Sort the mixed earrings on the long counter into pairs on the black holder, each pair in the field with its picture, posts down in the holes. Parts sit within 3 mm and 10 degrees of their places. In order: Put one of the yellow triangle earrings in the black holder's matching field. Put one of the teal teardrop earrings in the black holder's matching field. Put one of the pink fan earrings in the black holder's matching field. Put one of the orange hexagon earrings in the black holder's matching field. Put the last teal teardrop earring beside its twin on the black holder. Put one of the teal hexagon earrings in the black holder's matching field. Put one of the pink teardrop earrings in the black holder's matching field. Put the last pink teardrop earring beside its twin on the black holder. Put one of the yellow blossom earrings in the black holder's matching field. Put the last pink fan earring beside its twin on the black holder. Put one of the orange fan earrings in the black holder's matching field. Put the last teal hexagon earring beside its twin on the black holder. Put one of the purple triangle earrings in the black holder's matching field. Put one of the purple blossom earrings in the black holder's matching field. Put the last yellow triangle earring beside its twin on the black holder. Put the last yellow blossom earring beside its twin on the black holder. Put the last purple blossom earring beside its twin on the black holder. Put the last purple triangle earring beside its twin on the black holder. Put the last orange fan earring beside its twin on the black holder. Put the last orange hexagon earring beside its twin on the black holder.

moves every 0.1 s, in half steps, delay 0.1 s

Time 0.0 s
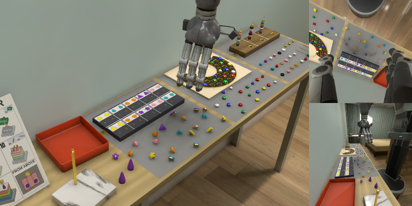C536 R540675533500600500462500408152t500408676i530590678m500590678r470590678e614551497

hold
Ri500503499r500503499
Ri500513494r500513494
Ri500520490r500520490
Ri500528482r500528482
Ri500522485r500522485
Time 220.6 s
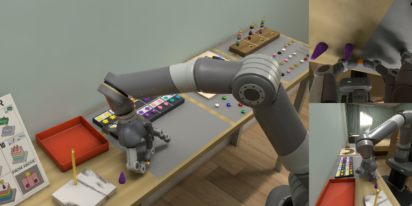C536 R502733485534594492536495593012t500480658i530614665m500516660r470613666e563634454

R497432512500506504500
R499442532505516510500
R496466552508528517500
R496484575514542523500
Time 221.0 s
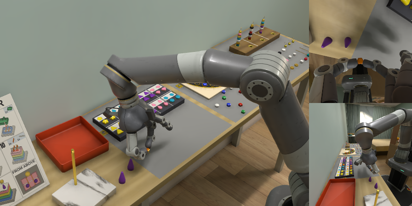C536 R501721489529595492543494590012t500480658i530613666m500516660r470613666e568631454

R494496595520552526500
R493500603524556528500
R491500607528558528500
R489498607534558523500
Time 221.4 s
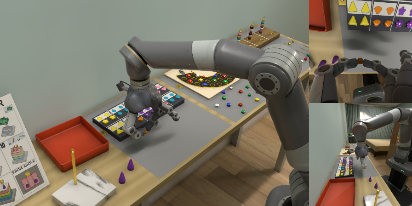C536 R499719509509600499574494567012t500480658i530613666m500516660r470613666e573628456

R489500605538560519500
R487502604539560515500
R487502605541558511500
R487504604541556507500
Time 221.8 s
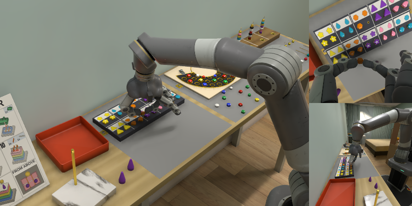C536 R497719533499597524597494525012t500480658i530613666m500516660r470613666e571629456

R484506596538554503500
R487512579534546497500
R487522561526534496500
R493528537518520496500
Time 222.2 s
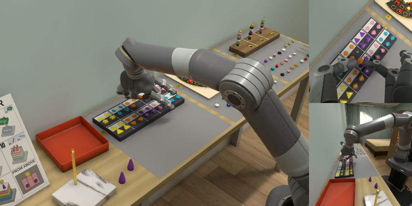C536 R494720555512588546598495484012t500480658i530613666m500516660r470613666e555639455

R498530518510508497500
R499520506504502500500
R500512502
R500506500
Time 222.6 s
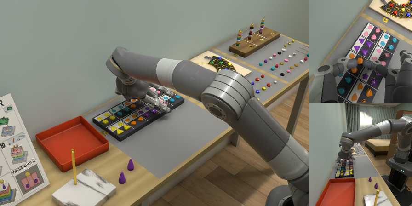C536 R493726560519583552596495473012t500480658i530613666m500516660r470613666e548646455

hold
hold
hold
R502504500502506504500
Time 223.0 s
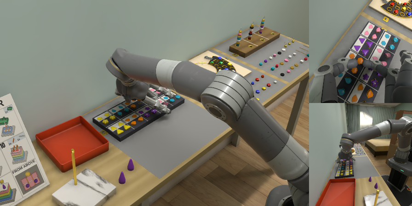C536 R493727560519583552596495473012t500480658i530613666m500516660r470613666e547646455

R502510500503512506500
R500512500502510504500
R500512500502506502500
R502512498
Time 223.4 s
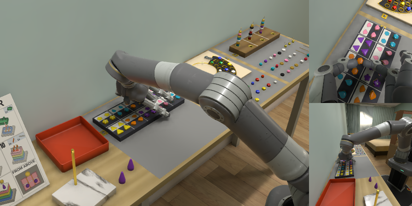C536 R494729560519583552594499467012t500480658i530613666m500516660r470613666e546647455

R500510500
hold
hold
hold
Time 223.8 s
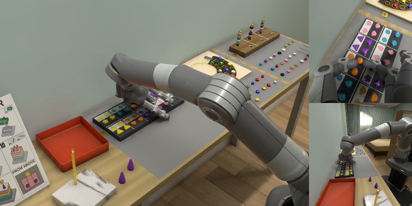C536 R494730560520583552594499467012t500480658i530613666m500516661r470613666e546648455

hold
hold
R500500498
hold
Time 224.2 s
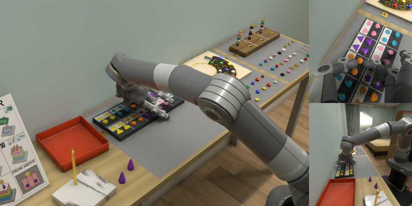C536 R494730560520583552594499467012t500480658i530613666m500516661r470613666e546648455

hold
hold
Rt500501500m500498499
Rt500499500m500499500
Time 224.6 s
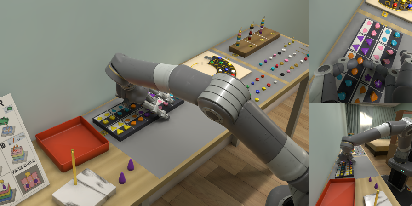C536 R494730560520583552594499467012t500480658i530613666m500516661r470613666e546648454

Rt500498500m500502500
Rt500497500m500503500
Ri500503498m500505500r500503498
Ri500507495r500507495
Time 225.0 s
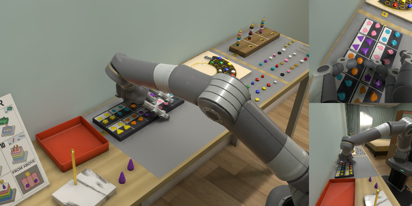C536 R494730560520583552594499467016t500478658i530613666m500517661r470613666e546648454

Ri500509493m500502500r500509494
Ri500508494r500508494
R500496500i500505496r500505496
R500488500i500503498
